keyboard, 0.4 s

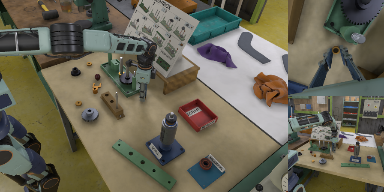R 35 802 801, 0 100 0, 21 0 98, 26. Base. Camera 826, 3 71 70, 100 -5 0

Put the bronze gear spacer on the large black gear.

> r15 x9
